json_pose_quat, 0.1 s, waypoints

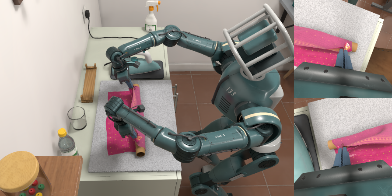R 545 -150 101, -32 -2 -95, -6 100 0, 2. L 525 155 104, -32 -4 -95, -8 100 -2, 2. Base. Camera 488 821 1063, -2 -68 -74, -100 2 1
{"right": {"position": [0.545, -0.150, 0.101], "rotation": [0.161, 0.028, -0.987, 0.004], "gripper": 0.002}, "left": {"position": [0.525, 0.155, 0.104], "rotation": [0.161, 0.039, -0.986, 0.015], "gripper": 0.002}, "base": [0.000, 0.000, 0.000]}

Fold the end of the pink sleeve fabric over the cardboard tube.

{"right": {"position": [0.558, -0.150, 0.081], "rotation": [0.170, 0.028, -0.985, 0.007], "gripper": 0.000}, "left": {"position": [0.537, 0.156, 0.085], "rotation": [0.166, 0.039, -0.985, 0.013], "gripper": 0.000}, "base": [0.001, 0.001, 0.000]}
